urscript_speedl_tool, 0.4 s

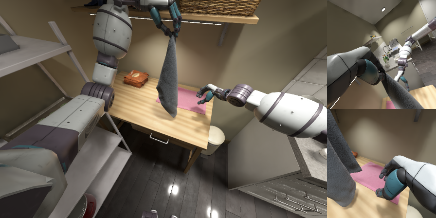R 243 498 543, -50 85 18, 13 -13 98, 40, tips 21 28 153, 30 88 154, 6 88 154. L 42 136 574, 49 87 -9, -85 50 18, 0, tips 22 -51 152, 28 -70 155, 6 -65 152. Base. Head 12 48. Camera 1506, 0 74 67, 100 0 0

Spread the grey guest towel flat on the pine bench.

speedl(in_tool([0.050, 0.070, 0.014, 0.24, 0.09, -0.31]), a=5) # right
rq_move(169) # right
set_thumb([0.000, 0.000, 0.000]) # right
set_index([0.000, 0.000, 0.000]) # right
set_middle([0.000, 0.000, 0.000]) # right
speedl(in_tool([0.000, 0.000, 0.000, 0.00, 0.00, 0.00]), a=5) # left
rq_move(254) # left
set_thumb([0.000, 0.000, 0.000]) # left
set_index([0.000, 0.000, 0.000]) # left
set_middle([0.000, 0.000, 0.000]) # left
set_base([0.000, 0.000, 0.000])
set_head([0.00, 0.00])
